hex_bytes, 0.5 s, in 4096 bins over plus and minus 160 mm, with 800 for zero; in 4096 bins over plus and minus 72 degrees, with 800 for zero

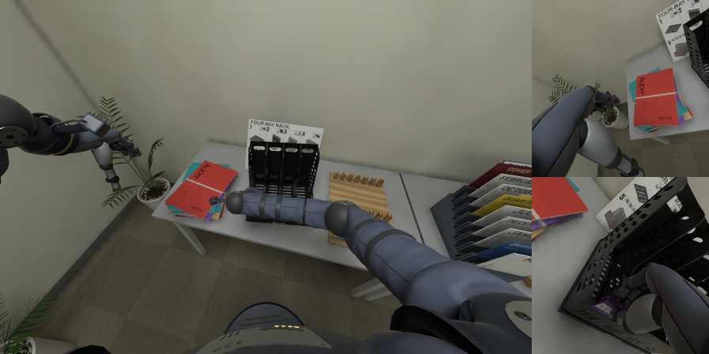R -55 664 417, 18 98 2, 16 -5 99, 3, tips 14 36 125, 24 54 125, 5 55 125, -10 43 56, -22 41 51. L -348 317 308, 0 100 0, 10 0 -99, 96, tips 15 12 123, 21 -106 124, 4 -106 125, -12 -107 122, -28 -104 102. Base. Head -6 49. Camera 1561, 0 75 66, 100 0 0

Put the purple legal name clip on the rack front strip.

83080190E800800800FFF800800800800800800800800800800800800800800800800800800800800800000800800800800800800800800800800800800800800800800800800800800
